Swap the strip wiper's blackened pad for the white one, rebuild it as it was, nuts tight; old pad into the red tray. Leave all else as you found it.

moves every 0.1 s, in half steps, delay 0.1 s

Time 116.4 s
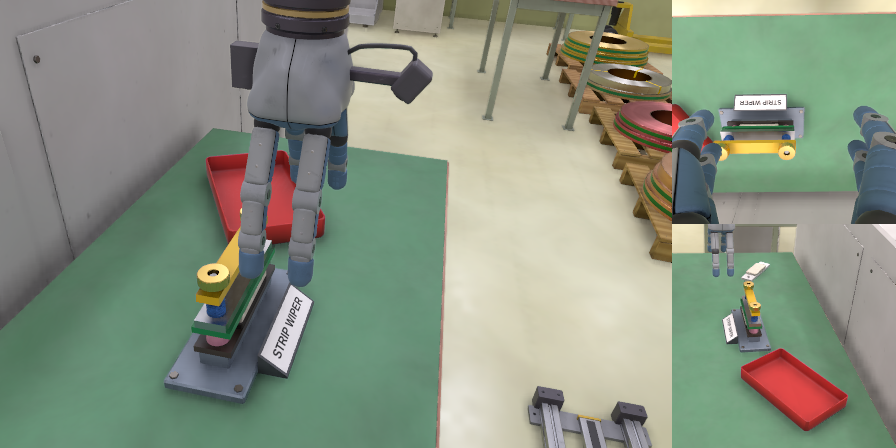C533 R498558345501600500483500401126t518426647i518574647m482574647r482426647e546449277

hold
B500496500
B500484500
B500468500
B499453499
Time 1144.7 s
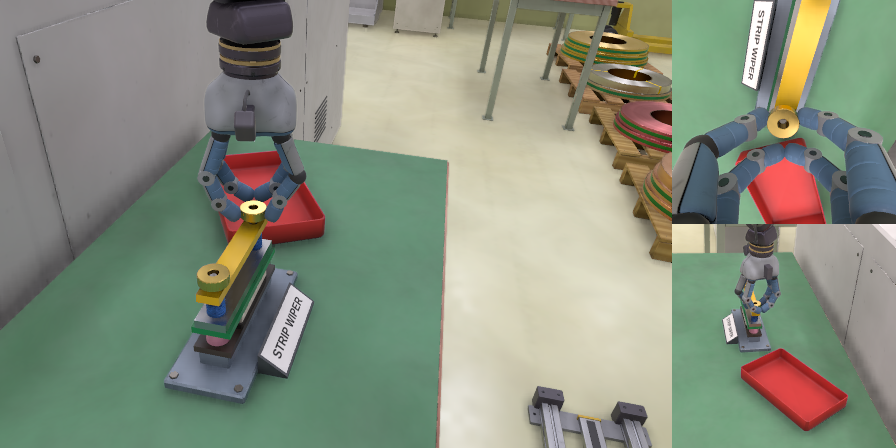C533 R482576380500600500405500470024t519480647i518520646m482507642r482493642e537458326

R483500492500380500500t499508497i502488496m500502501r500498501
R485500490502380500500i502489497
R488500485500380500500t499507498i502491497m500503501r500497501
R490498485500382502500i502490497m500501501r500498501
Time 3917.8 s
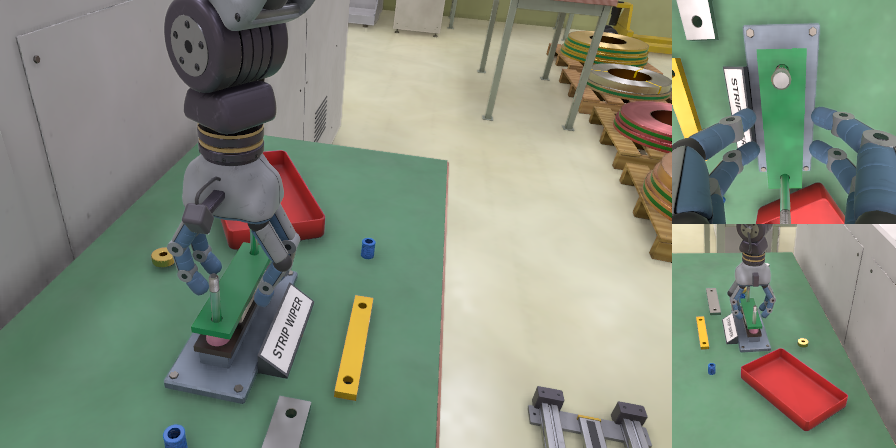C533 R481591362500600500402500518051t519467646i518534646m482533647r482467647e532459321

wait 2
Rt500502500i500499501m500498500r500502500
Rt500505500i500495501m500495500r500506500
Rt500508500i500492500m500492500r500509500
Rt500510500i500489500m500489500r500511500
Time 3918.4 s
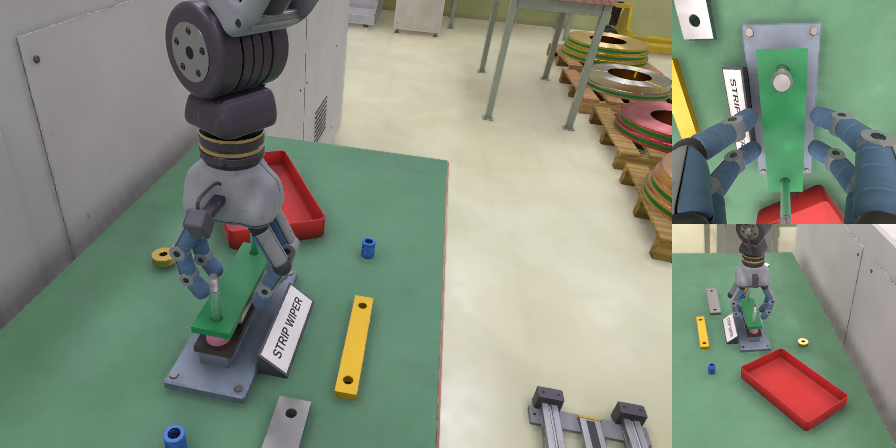C533 R481591362500600500402500518043t519471647i518530647m482530647r482471647e531459322

Rt500505500i500494500m500495500r500506500
Rt500501500i500499500m500499500r500502500
Rt500509497i500486495m500486495r500515495
Rt500519493i500472489m500472489r500528488
Rt500526489i500464483m500463483r500537482
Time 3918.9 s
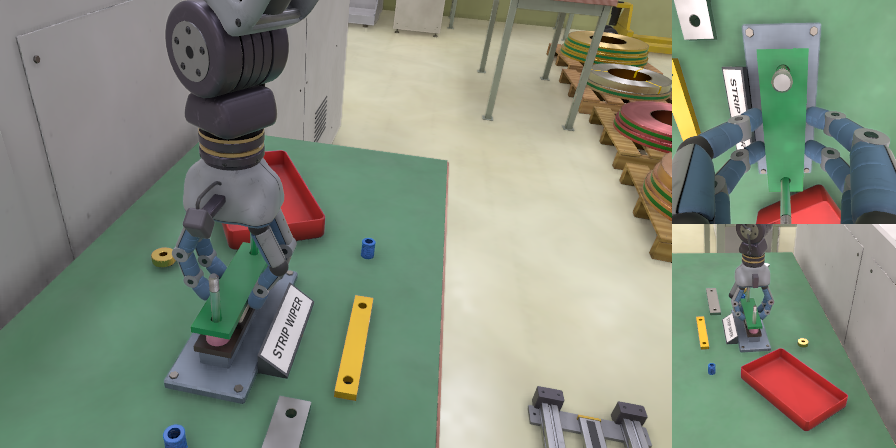C533 R481591362500600500402500518035t519475647i518526646m482526646r482475647e531459322

Ri500465484m500465484
Rt500524490
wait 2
R500480500
R500458500
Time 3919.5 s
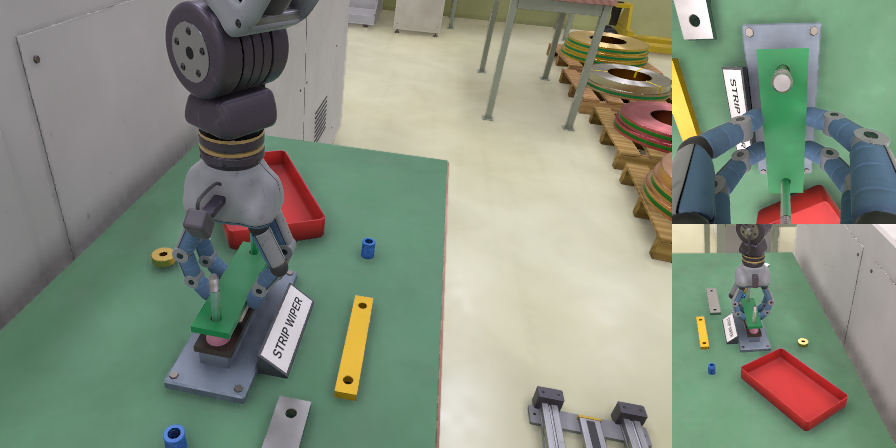C533 R481590362500600500402500518033t519476646i518525646m482525646r482476646e532459321

R502434500
R502424500
R500414500
R500416498
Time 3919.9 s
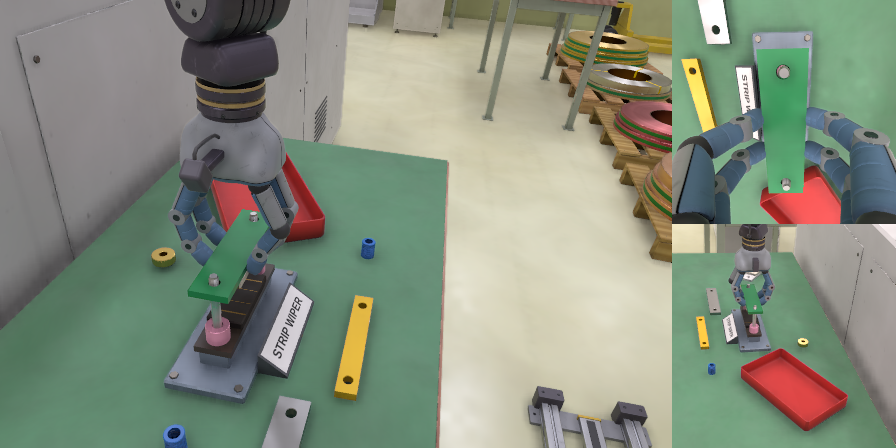C533 R481576362500600500402500518033t519476646i518525646m482525646r482476646e539453316

R498416498
R490418499
R460434499
R427456498
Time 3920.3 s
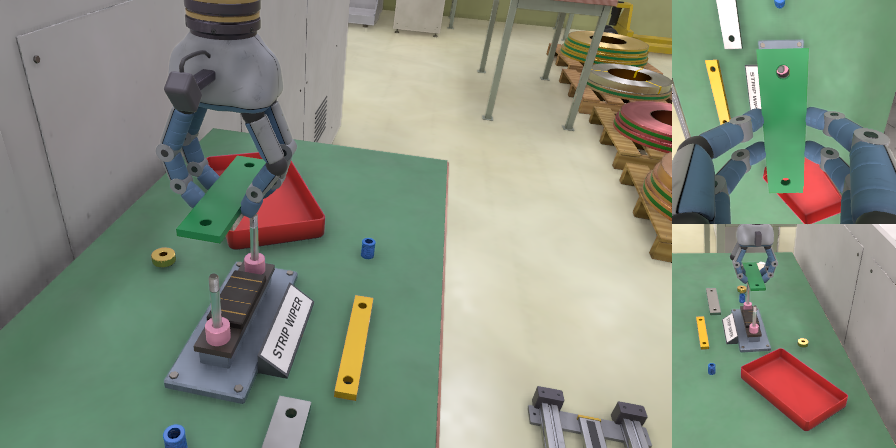C533 R478559362500600501402499518033t519476646i518525646m482525646r482476646e543450311

R401488499
R393512498
R409552498
R436582499
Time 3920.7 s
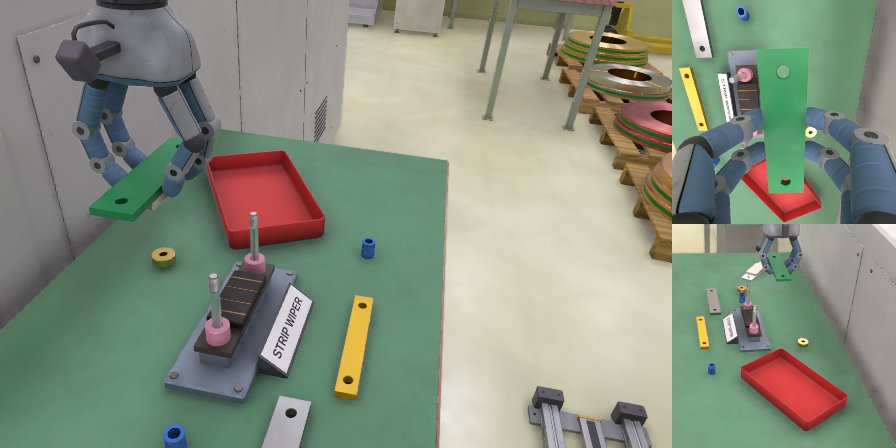C533 R458562361500600500402500518033t519476646i518525646m482525646r482476646e530457315

R466604502
R486610502
R498612500
R500612500
